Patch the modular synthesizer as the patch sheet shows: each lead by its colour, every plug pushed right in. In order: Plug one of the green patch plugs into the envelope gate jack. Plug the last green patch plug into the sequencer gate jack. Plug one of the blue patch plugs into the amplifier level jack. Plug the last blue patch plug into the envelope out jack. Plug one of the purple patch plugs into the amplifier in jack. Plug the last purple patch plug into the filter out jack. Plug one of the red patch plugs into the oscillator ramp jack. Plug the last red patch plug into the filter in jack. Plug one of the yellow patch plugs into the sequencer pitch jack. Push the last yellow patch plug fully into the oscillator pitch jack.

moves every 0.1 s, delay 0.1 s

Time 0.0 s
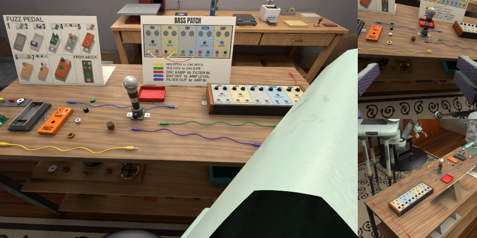C546 R420556268522551583597480486120e428604179 E455546

hold
B499500497
B497501489
B495503479
B492505469
B489506459
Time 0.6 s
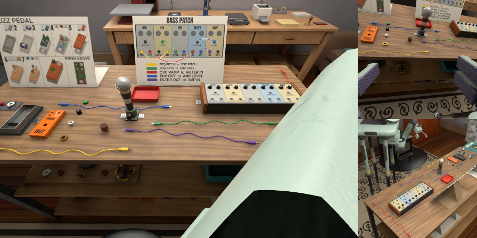C546 R420556268522551583597480486120e428604178 E455546

B487507450
B485509442
B483510435
B482511430
B481511427
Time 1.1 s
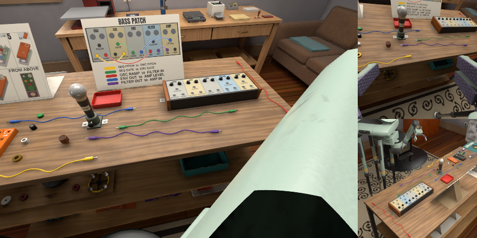C546 R420556268522551583597480487120e429604177 E455546

B481511425
B481511426
B481512425
B481512426
B483510432
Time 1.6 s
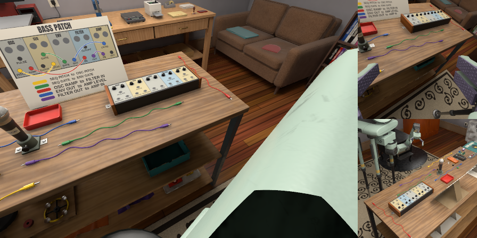C546 R420556268522551583597480486120e428604177 E455546

B484509437
B486508444
B488507452
B490506460
B492504470
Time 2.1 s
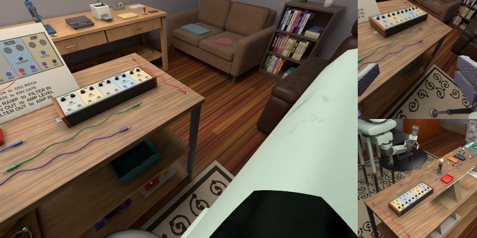C546 R420556268522551583597480487120e428604178 E455546

B494503480
B497501491
hold
hold
hold
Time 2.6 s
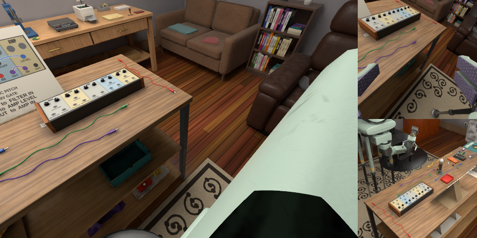C546 R420556268522551583597480487120e428604179 E455546

hold
E504499
E523494
E555486
E588478
E610472
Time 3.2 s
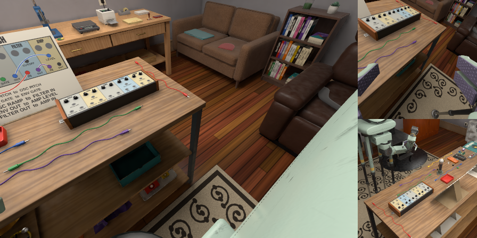C544 R426557278533551579594480473120e422604188 E463544

E616470
E603473
E574481
hold
hold
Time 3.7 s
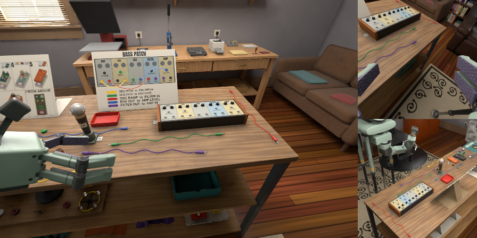C536 R462560307570551550566480428120e412608233 E495536

hold
hold
hold
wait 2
Re500502505
Re501507513
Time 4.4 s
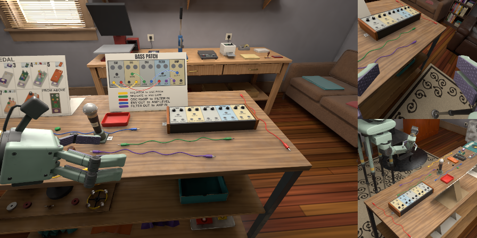C536 R463560307571551549565480427120e412608234 E496536

Re502510519
R502500501499499500460e501507519
R507502506496496502460e498497511
R514503511493492503460
R520503515489487503460
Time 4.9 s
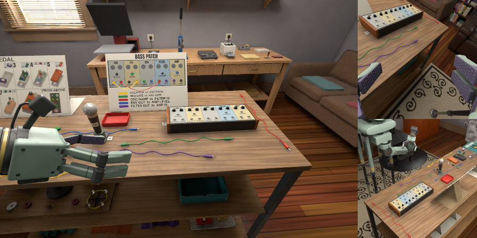C536 R465561309568554550569478431110e412610242 E496536

R522504518487484503460
R524505520487482503460
R524505519489482502460
R525505520490482502460
R525506521490482501460
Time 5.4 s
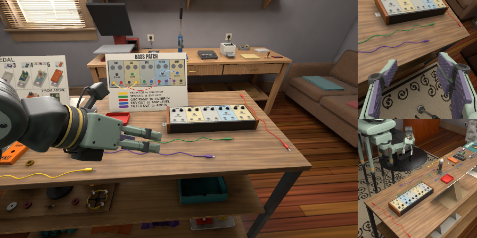C536 R478563319548570553587470461065e407590242 E496536

R525506521490481500464
R525506521491481500500
R525506521492482500500
R526506521492482500500e512449525
R526507521491481499500e516454533
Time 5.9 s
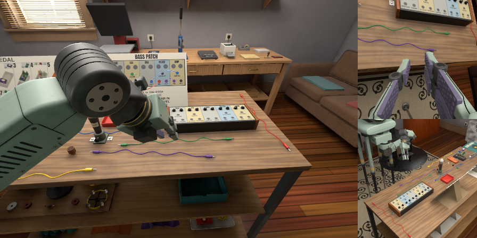C536 R492567331528580553595467500025e409561250 E496536

R526507522491481499500e520457537
R525507522492481499500e523468544
R526508522492481499500e524480552
R526508522492481498500e526489555
R526508522492481498500e528495554
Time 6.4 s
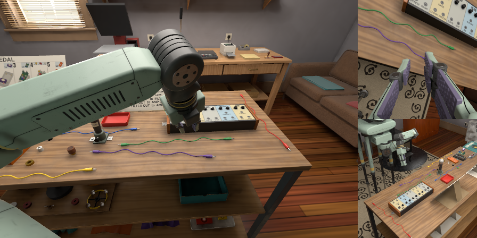C536 R506571343511589545587469539025e420541273 E496536

R526509522492481498500e530501553
R526510523491481498500e533506553
R527511524491480498500e535505548
R527512523491480497500e535498536
R528512523491479496500e535495529
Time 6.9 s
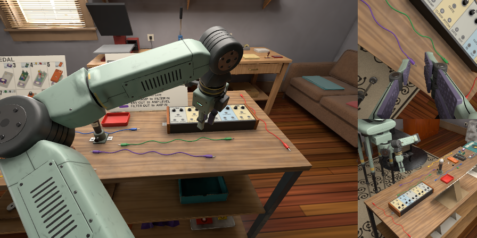C536 R522577357500596529561477576025e442541306 E496536

R527512523492479496500e534497525
R526513523492479495500
R525514523491479494500
R524515522491479494500
R525518522491478493500
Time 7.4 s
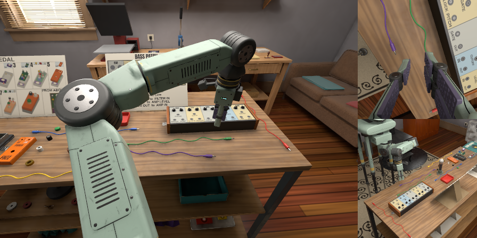C536 R536584368500599513528488595025e457541316 E496536

R525522522492478493500
R522524521494480493500
R516528516496486494500
R510529509498492497500
R504524504
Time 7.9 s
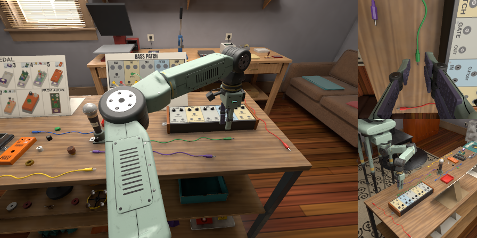C536 R547597378508600500494500600025e469549325 E496536

R501517501500500499500
R499509500500500499500
hold
hold
R500501500
R501509499
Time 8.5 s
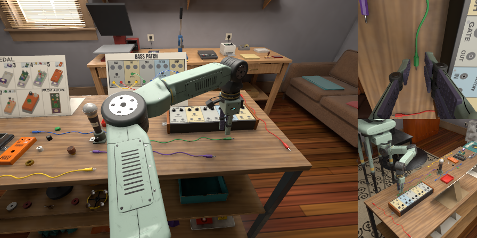C536 R547603379508600500492500600025e469553327 E496536

R502517498
R502520498
R500517499
R500512500
R500507500
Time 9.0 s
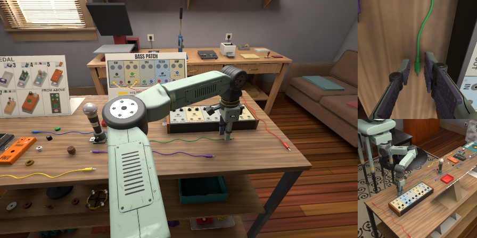C536 R548611378508600500492500600025e468556327 E496536

R500503500
R500501500
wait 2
R500501500
R500502500
R500503500
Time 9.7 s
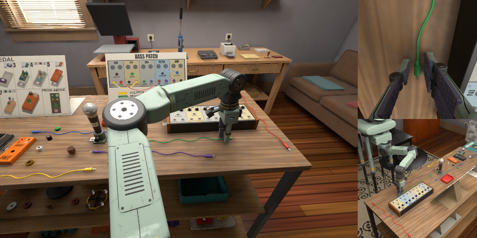C536 R548613378509600500492500600025e468557328 E496536

R500503500
R500503500
R500502500
R500500500
hold
hold
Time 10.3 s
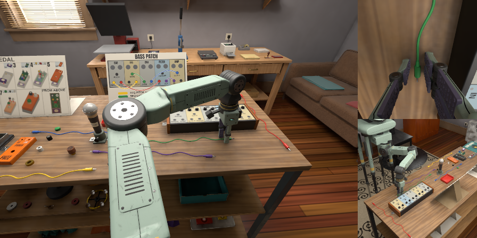C536 R548614378508600501492500600025e468557328 E496536

hold
hold
hold
R500500500500500500475
hold
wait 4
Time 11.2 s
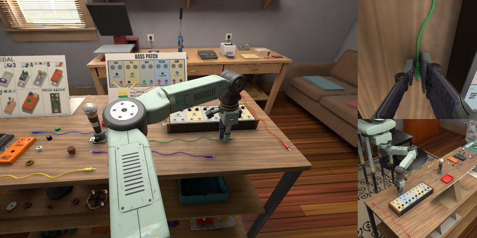C536 R548614378508600501492500600011e468557328 E496536

hold
hold
hold
hold
R500487500501501500500
R499475501502502502500
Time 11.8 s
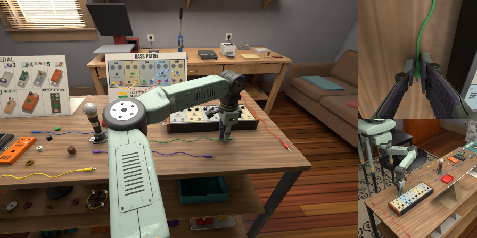C536 R548614378508600501493500600010e468557328 E496536

R495473502506506509500
R492477503510511516500
R491481504512513519500
R492483504512515519500e513484497
R492484505512516518500e508493499
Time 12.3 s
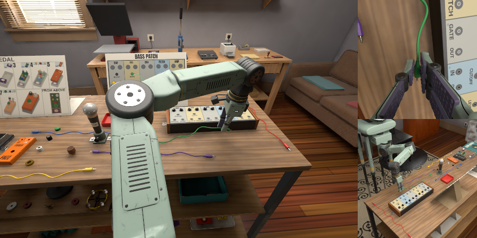C536 R544601380487598517512485598010e473545325 E496536

R491484506513516518500e506490497
R490483506513517518500e502493498
R490483505512517517500e499494497
R490483506511517517500e497492495
R490482506511517517500e494496496
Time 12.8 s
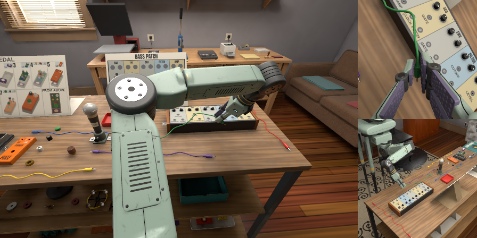C536 R539591383467582546549473583010e475541324 E496536

R491482506512517517500e491499497
R491483506512517517500e489501497
R492484507511516517500e488501496
R492485507512515517500e487503497
R493487507513514516500e487502496
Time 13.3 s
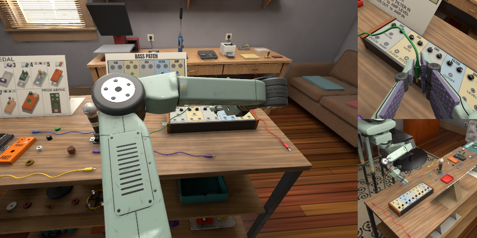C536 R534582387463557574580479556010e470540322 E496536

R494489506513513516500e487504497
R496493506514512516500e491502497
R498499507515511516500
R501509509515509514500
R503519511515507511500
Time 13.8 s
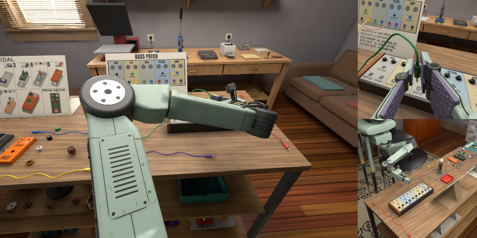C536 R532578390470523593595495532010e464541320 E496536

R503526512510504507500
R501528512505502503500
R500523507502501501500
R500517502
R500509500
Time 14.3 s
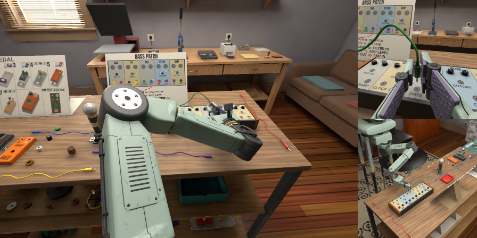C536 R533591395474508596597499526010e468547324 E496536

R500503500
hold
hold
R500502500
R500503500
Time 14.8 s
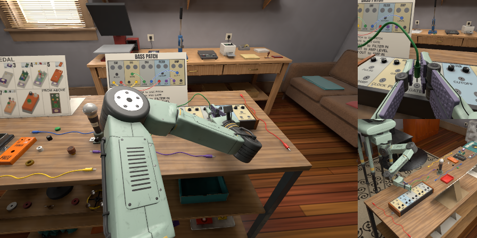C536 R533593395474508596597499526010e468549325 E496536

R500504500
R500504500
R500505500
R500506500
R500505500
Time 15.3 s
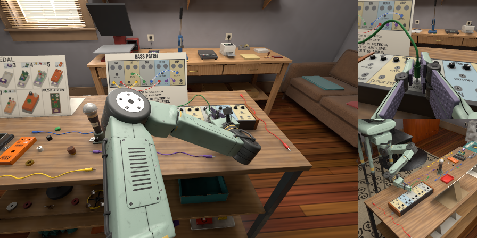C536 R533595395474508596597499526010e469550326 E496536

hold
hold
hold
hold
hold
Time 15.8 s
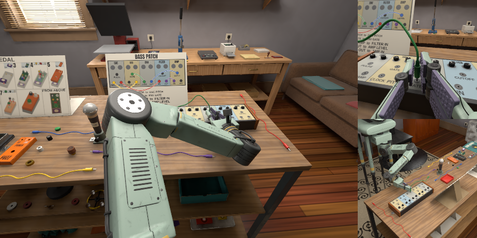C536 R533596395474508596597499526010e469551326 E496536

R500505500
R500509500e504503502
R500512500e503503502
R500511500
R500512500
R500511500
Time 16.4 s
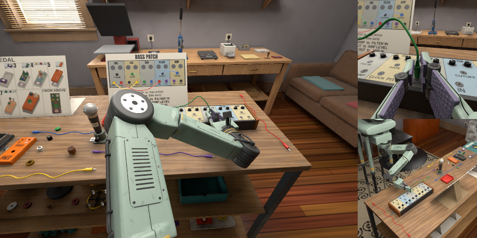C535 R533598396474506596597499526010e470552327 E496536

hold
hold
R500505500
R500502500
R500500500
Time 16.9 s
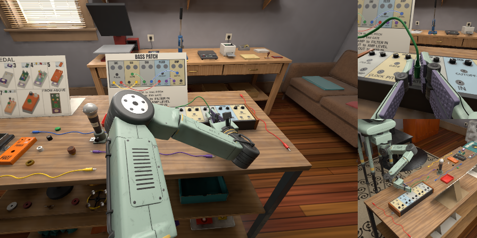C536 R533598395474507596597499526010e470552327 E496536

R500499500
hold
hold
hold
R500499499500500500513
hold
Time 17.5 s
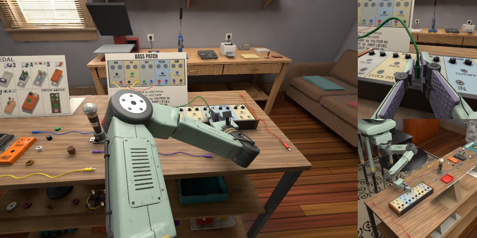C536 R533598395474508596597499526010e469552326 E496536

R500500500
hold
R500500498
R503497488
R505494477499500500500
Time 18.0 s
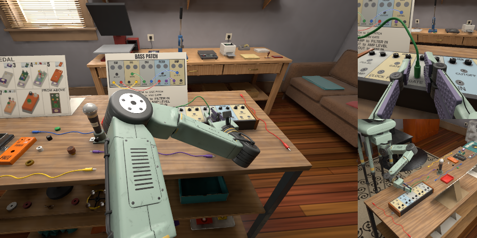C536 R533598395474508596597499526023e469551326 E496536

R498491475492501499500
R488490479484502499500
R481492487479504501500
R479494494478506502500e455498475
R477494497479508503500e451515476
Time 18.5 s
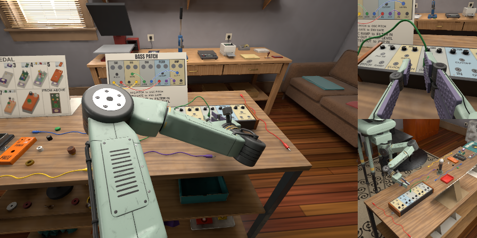C536 R530594384478528593597504522023e459545320 E496536

R476494498480509504500e456512475
R476494499482510505500e463508475
R476494499484511505500e470514479
R477495499485511505500e475512481
R477495500486510506500
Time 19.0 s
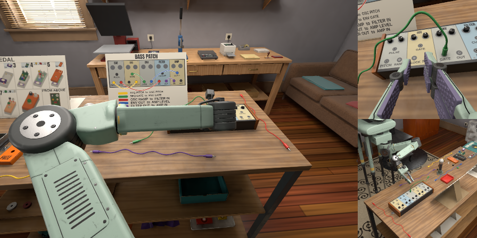C536 R517590383489559580599517501023e437552307 E496536

R477495499487511506500
R478496499487511506500
R477496499487511506500
R477495499488512506500
R476495498488512507500
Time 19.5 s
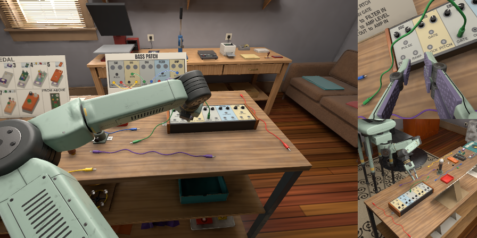C536 R504588382497577564594525475023e429551298 E496536

R476495498488512507500
R476495498488513507500
R475495498488513507500
R474495498489514507500
R474495497488514507500
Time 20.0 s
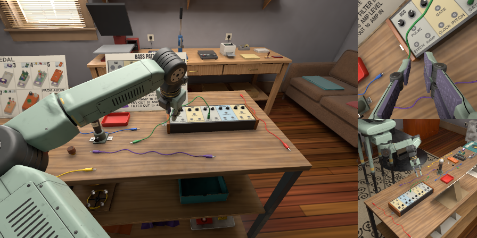C536 R491585381499589545581527448023e427550294 E496536

R473496496488515508500
R473496496488515508500
R472496495488516508500
R473497494488516507500
R474499494487516507500e505492501
